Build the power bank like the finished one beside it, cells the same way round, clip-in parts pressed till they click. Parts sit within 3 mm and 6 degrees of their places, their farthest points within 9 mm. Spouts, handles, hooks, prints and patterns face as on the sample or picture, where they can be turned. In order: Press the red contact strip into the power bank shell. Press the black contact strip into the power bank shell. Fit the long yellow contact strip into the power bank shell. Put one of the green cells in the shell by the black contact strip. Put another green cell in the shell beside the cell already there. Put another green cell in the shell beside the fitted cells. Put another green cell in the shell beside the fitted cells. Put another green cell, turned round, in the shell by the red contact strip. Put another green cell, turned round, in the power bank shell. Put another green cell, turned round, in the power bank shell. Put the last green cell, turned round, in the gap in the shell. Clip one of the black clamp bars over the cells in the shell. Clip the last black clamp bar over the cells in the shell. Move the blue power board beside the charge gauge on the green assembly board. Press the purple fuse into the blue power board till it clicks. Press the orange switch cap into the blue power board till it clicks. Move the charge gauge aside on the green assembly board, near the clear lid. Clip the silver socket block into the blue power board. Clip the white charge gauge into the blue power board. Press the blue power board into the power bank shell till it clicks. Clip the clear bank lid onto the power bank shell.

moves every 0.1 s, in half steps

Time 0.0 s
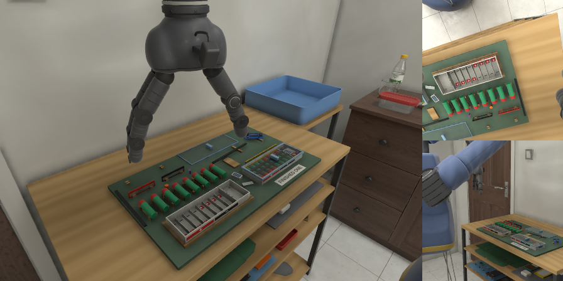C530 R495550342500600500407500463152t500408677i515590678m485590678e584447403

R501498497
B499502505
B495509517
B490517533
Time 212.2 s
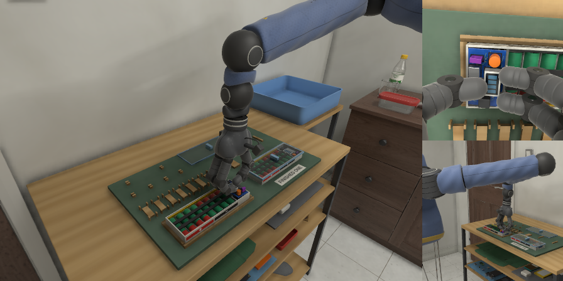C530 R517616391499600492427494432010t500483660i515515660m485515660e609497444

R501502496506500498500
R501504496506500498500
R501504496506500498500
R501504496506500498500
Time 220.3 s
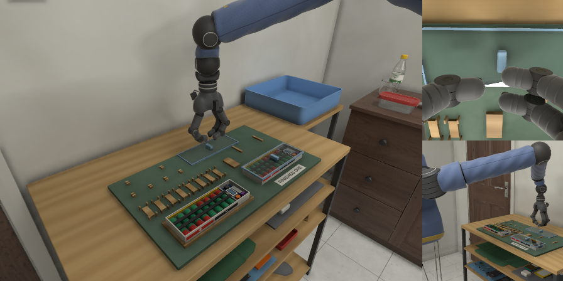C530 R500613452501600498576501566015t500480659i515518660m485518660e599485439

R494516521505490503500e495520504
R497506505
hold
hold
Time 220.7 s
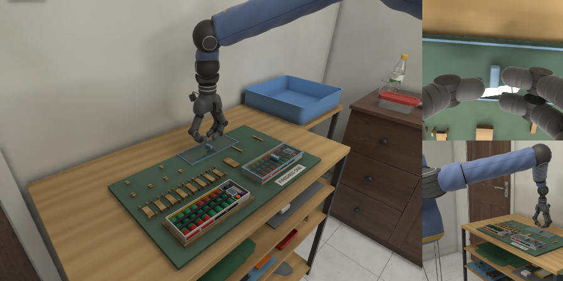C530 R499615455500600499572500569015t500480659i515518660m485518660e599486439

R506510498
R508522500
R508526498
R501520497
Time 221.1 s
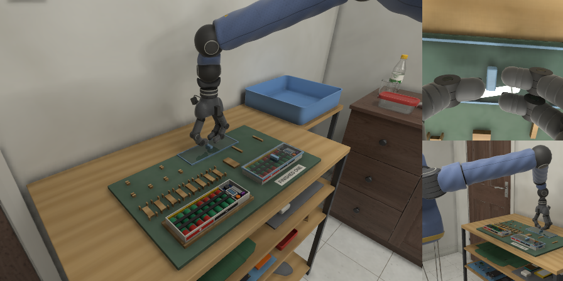C530 R501619455500600500573500569015t500480659i515518660m485518660e600489440

R501516496
R501510496
hold
hold
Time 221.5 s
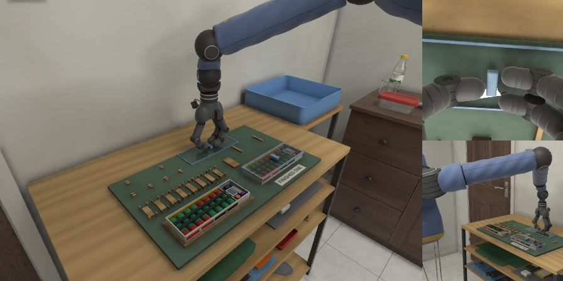C530 R501622455500600500573500569015t500480659i515518660m485518660e599490440

R499496498
hold
Rt500504500i500496500m500496500
Rt500505500i500495500m500495500
Rt500505500i500495500m500495500
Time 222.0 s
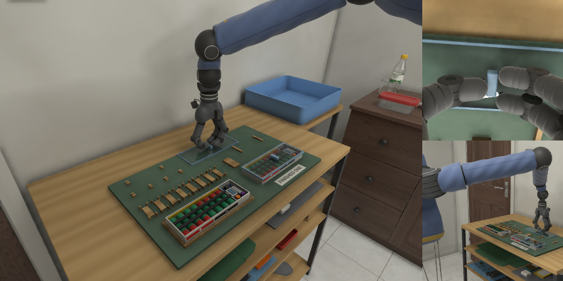C530 R501622455500600500573500569008t500484659i515515660m485514660e599490440

Rt500504500i500495500m500495500
Rt500499500i500495500m500498500
Rt500501499i500499499m500498499
R499498498t500502497i500499498m500498498
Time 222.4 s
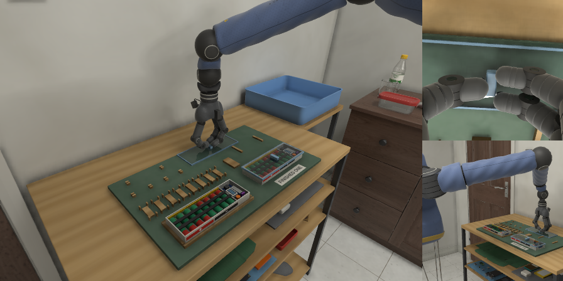C530 R501622455500600500573500569005t500484659i515512660m485512660e599490440

Rt500504497i500498498m500497498
Rt500504498m500497499
hold
Ri500497499
Rt500505498m500496498
R501494497
R501488497
R499474498t500506497i500495498m500495498
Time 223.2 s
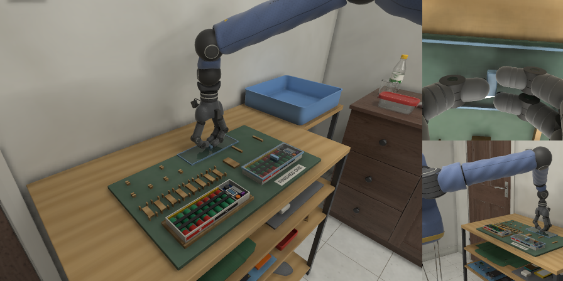C530 R501621455500600500573500569005t500485659i515512660m485512660e599490440

R499458490
R500450458t500507496m500494497
R503450422t500508495i500494497m500493497
R504464392498500501500
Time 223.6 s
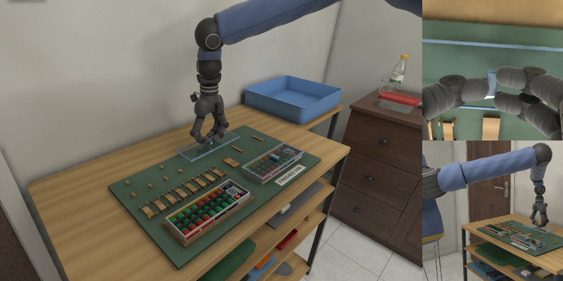C530 R501613448500600500573500569005t500485659i515512660m485512660e602485440

R504482377497500503500e508492500
R504494371t500510494i500493496m500492496
R503496369496500501500
R503498369494500502500
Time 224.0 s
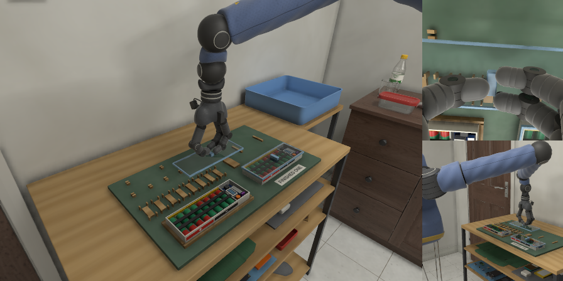C530 R502610425498600499573502569004t500485659i515512660m485512661e602483439

R503498369494500502500
R503498369495500504500e477504494
R503498369
R504498377496500501500
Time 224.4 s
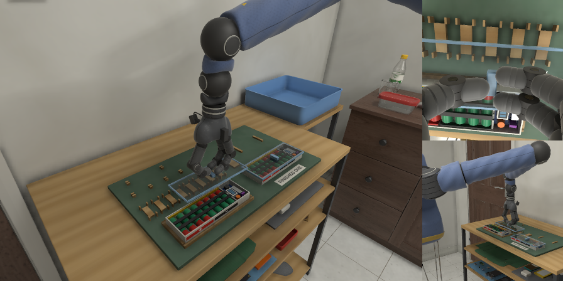C530 R503611396496600497573505568004t500485659i515512660m485512661e598483438

R505498387496498501500
R503502415
R503504442
R501504470
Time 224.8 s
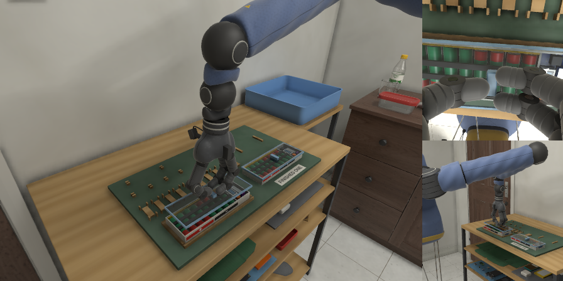C530 R503611377495600495572506569004t500485659i515512660m485512661e591484436

hold
hold
hold
R497504499501500497500
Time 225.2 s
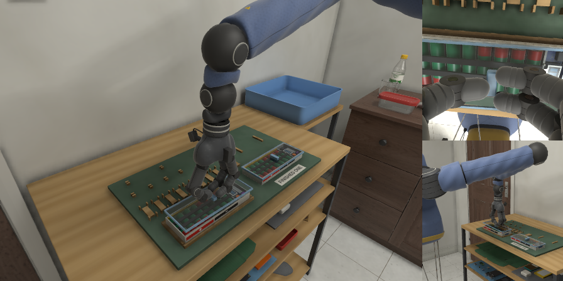C530 R504612376495600495572507569004t500485659i515512660m485512661e590485436

R495512497502500493500
R493516498504500492500
R497514497
R499510498
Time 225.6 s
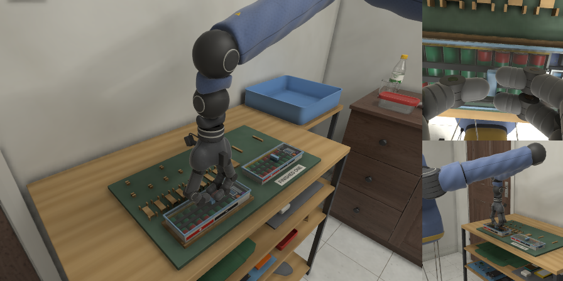C530 R502615376499600497572503569004t500485659i515512660m485512661e585486434

R501506497502500499500
R501502497e495500497
Re497498499
hold
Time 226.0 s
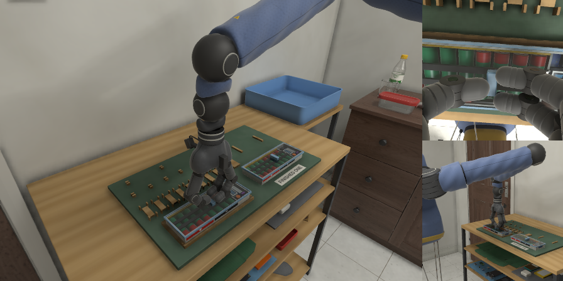C530 R503616376500600497572502569004t500485659i515512660m485512661e584486434

hold
Rt500512492i500491495m500490495
R499500498t500517488i500486492m500486492
Rt500518487m500485491
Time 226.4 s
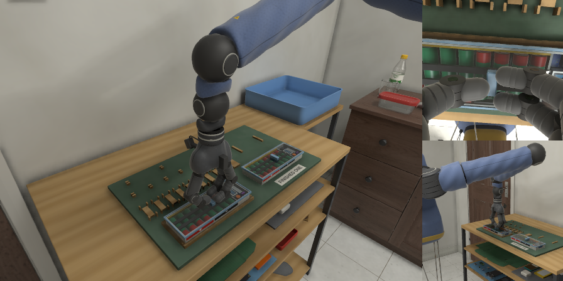C530 R503616376499600497572502569004t500485659i515512660m485512661e584486434

R499502498i500485492
R501504497
R501508497
R501512497
R501514497
R501520497
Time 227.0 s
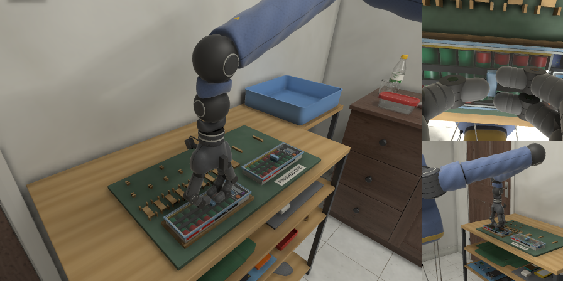C530 R503616376499600498573502569004t500485659i515512660m485512660e584486434

R501524497
R499526498
R499528498499500498500
hold
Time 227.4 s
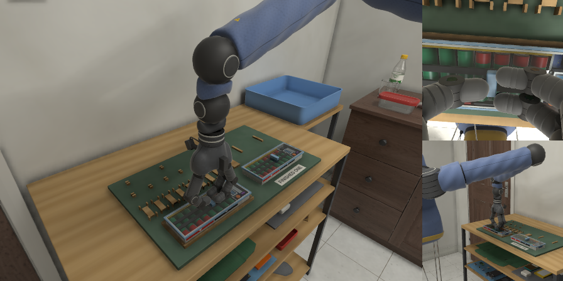C530 R503617376499600497573502569005t500485658i515512659m485512659e584487434

hold
hold
R501520497t500516492i500487495m500487494
R501512497t500513494i500489496m500489496
R499506498t500512495i500491497m500490497
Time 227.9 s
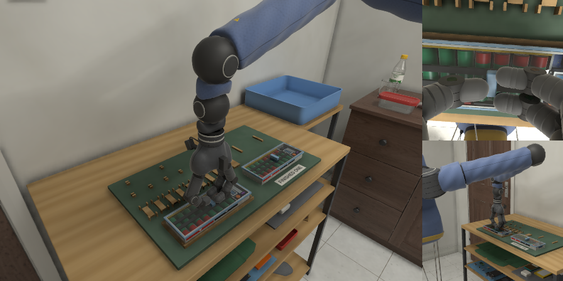C530 R503617376499600497573502569005t500485658i515512659m485512659e584487434

R499500498t500511496m500491497
R499498498t500510496i500492498m500492497
R499496498t500509495i500493497
Rt500508495
Rm500493496
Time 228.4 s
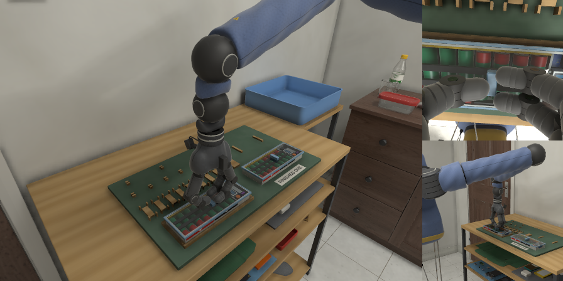C530 R503617376500600497573502569004t500485659i515512660m485512661e584486434

hold
Ri500494497
Rt500506497i500495498m500495498
R499496498t500502499i500498499m500498499
Rt500499500i500501500m500501500
R499492498t500498500i500502500m500502500
R501488497t500496500i500504500m500504500
R501480497t500491500i500509500m500510500
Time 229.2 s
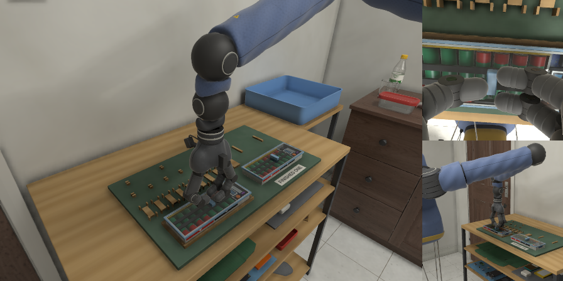C530 R503615377500600497573502569008t500483659i515514660m485514661e584486434

R501472497t500484500i500516500m500517500
R499456498t500481503i500522505m500522504e509472495
R499442496502500499500t500485504m500516505e510460493
R499426496e511452488
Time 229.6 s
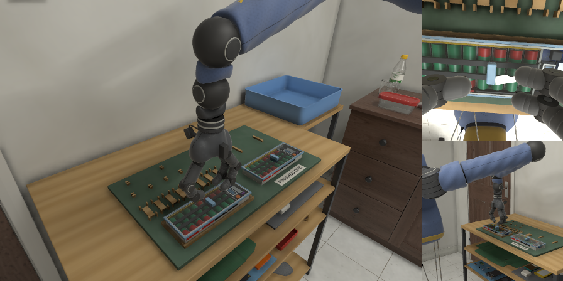C530 R503607377500600498573502569048t500464662i515535664m485535664e586480433

R501420496502500499500m500503501
R499424498502500499500t500499500
R499434498502500499500t500501500
R499450498
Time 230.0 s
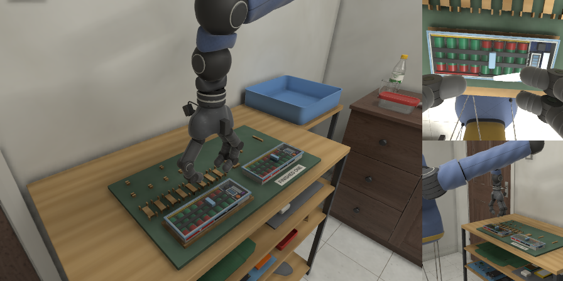C530 R503594376499600499573501569055t500461663i515538665m485538665e590470431

R499464498502500499500t500500501
R499482496
R499492496
hold
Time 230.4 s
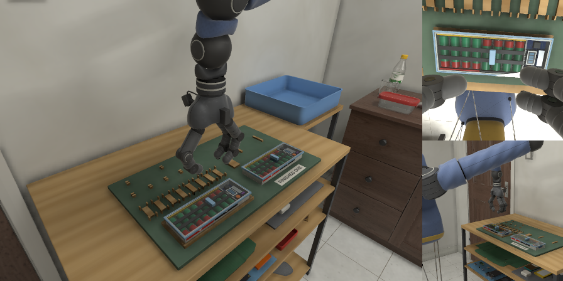C530 R503588376500600500573500569055t500461664i515538665m485538665e590467430

hold
hold
hold
hold
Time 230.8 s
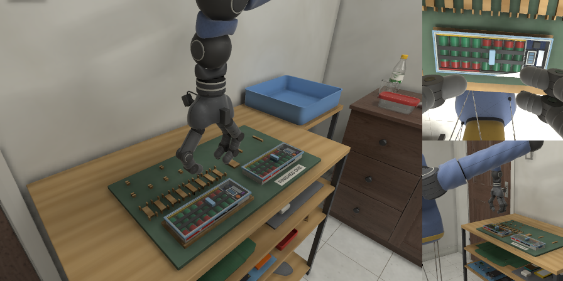C530 R503588377500600500573500569055t500461664i515538665m485538665e590467430

hold
hold
hold
hold
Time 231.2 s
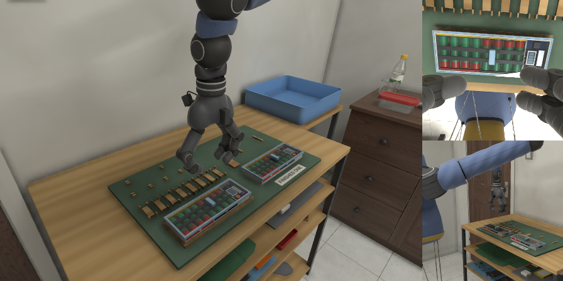C530 R503588376500600500573500569055t500461664i515538665m485538665e590467430

done
